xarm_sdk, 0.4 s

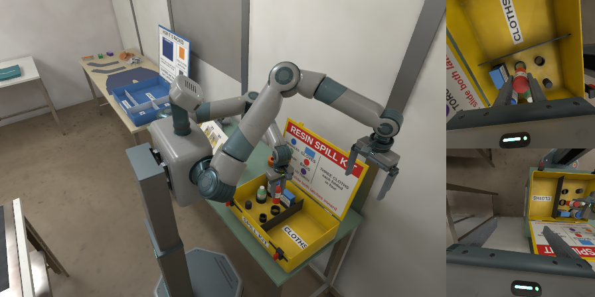R 541 -480 1345, 0 0 -100, 0 100 0, 128. L 452 -136 1016, 0 0 -100, -100 7 0, 37. Base. Camera -215 -876 2094, 35 70 -63, 88 -48 -4
right.set_servo_cartesian([541.3, -479.7, 1345.3, 180.0, -0.1, -180.0])
right.set_gripper_position(850)
left.set_servo_cartesian([452.3, -135.6, 1015.6, 180.0, 0.2, -94.2])
left.set_gripper_position(248)
base.move(0.0, 0.0, 0.0)

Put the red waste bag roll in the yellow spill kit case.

right.set_servo_cartesian([541.0, -480.4, 1345.1, 180.0, -0.1, -180.0])
left.set_servo_cartesian([451.9, -139.0, 980.0, 180.2, 0.1, -94.2])
left.set_gripper_position(222)
